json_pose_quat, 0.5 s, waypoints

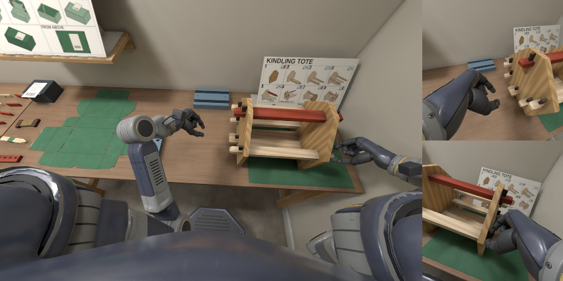R 343 -406 1052, 13 45 -88, 99 -1 14, 7, tips 15 31 125, 15 62 126, 6 44 74, -10 40 66, -21 39 59. L 405 57 1071, 0 -60 -80, -100 0 0, 8, tips 15 -30 124, 15 -63 125, 6 -44 74, -10 -40 66, -21 -39 59. Base. Head 4 60. Camera 97 4 1534, 50 3 -87, 6 -100 0
{"right": {"position": [0.343, -0.406, 1.052], "rotation": [0.111, -0.679, -0.694, -0.213], "gripper": 0.007, "thumb": [0.015, 0.031, 0.125], "index": [0.015, 0.062, 0.126], "middle": [0.006, 0.044, 0.074], "ring": [-0.010, 0.040, 0.066], "little": [-0.021, 0.039, 0.059]}, "left": {"position": [0.405, 0.057, 1.071], "rotation": [0.225, 0.672, -0.669, 0.225], "gripper": 0.008, "thumb": [0.015, -0.030, 0.124], "index": [0.015, -0.063, 0.125], "middle": [0.006, -0.044, 0.074], "ring": [-0.010, -0.040, 0.066], "little": [-0.021, -0.039, 0.059]}, "base": [0.000, 0.000, 0.000], "head": [0.061, 1.048]}

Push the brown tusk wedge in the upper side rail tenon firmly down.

{"right": {"position": [0.343, -0.406, 1.048], "rotation": [0.116, -0.680, -0.693, -0.210], "gripper": 0.008, "thumb": [0.015, 0.032, 0.125], "index": [0.013, 0.065, 0.126]}, "left": {"position": [0.406, 0.057, 1.071], "thumb": [0.015, -0.031, 0.124], "ring": [-0.010, -0.040, 0.065]}, "head": [0.058, 1.047]}
